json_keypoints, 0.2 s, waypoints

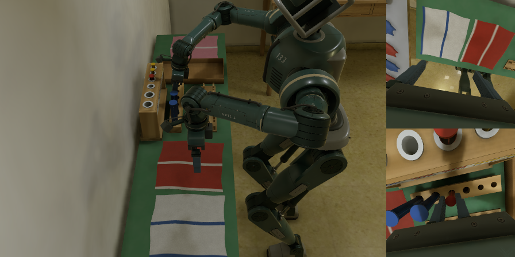R 512 -170 118, 21 1 -98, 2 -100 0, 23. L 394 367 301, 0 0 -100, 0 -100 0, 110. Base. Camera 346 1184 1195, 5 -72 -69, -100 -3 -4
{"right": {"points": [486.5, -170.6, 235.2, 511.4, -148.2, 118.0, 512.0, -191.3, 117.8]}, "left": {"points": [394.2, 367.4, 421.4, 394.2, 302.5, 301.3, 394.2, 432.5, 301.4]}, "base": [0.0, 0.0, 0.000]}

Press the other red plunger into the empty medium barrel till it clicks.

{"right": {"points": [485.5, -170.7, 239.2, 510.5, -152.2, 122.0, 511.0, -187.5, 121.8]}}
